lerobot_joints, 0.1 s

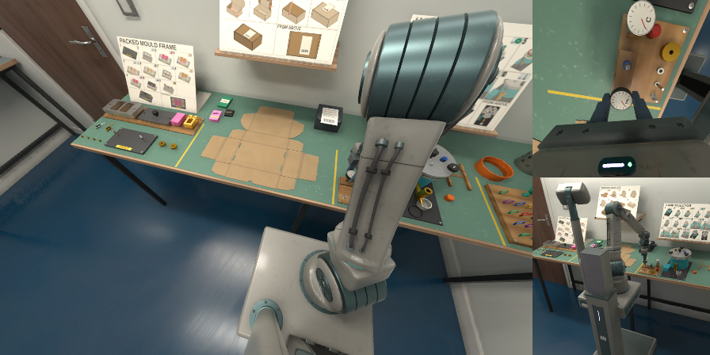R joints -30 22 -45 127 25 40 43, 440 -55 58, 0 0 -100, -97 -26 0, 38. Torso joints 464. Base. Camera -9 169 635, 51 14 -85, 26 -97 0
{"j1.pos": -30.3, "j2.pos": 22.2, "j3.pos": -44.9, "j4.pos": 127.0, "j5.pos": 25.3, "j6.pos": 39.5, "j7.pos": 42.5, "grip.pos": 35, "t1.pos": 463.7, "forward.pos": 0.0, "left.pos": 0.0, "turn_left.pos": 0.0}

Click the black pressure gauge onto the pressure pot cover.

{"j1.pos": -30.6, "j2.pos": 20.3, "j3.pos": -47.3, "j4.pos": 123.5, "j5.pos": 21.7, "j6.pos": 44.5, "j7.pos": 44.1, "grip.pos": 28, "t1.pos": 463.7, "forward.pos": 0.1, "left.pos": 0.0, "turn_left.pos": 0.0}
